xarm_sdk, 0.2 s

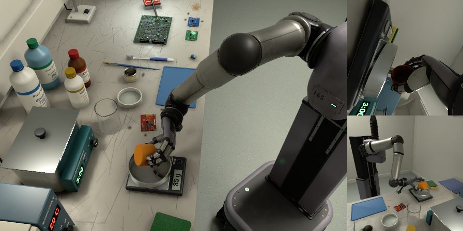R 555 -210 941, 94 -6 -32, 16 94 30, 52, tips 14 6 105, 18 70 105, 4 72 105, -10 71 102. Camera 784 201 1671, -39 -51 -77, -79 61 0
arm.set_servo_cartesian([555.5, -209.7, 940.7, 137.4, 64.0, 130.8])
arm.set_gripper_position(553)
arm.move_thumb(13.5, 6.0, 104.8)
arm.move_index(17.8, 69.6, 104.9)
arm.move_middle(3.6, 72.4, 105.0)
arm.move_ring(-10.2, 70.6, 102.3)

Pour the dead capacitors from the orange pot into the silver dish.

arm.set_servo_cartesian([553.1, -209.2, 939.7, 139.4, 69.8, 135.0])
arm.set_gripper_position(400)
arm.move_thumb(12.5, 20.0, 103.8)
arm.move_index(17.2, 62.1, 104.2)
arm.move_middle(3.2, 67.6, 104.2)
arm.move_ring(-9.9, 68.5, 102.3)
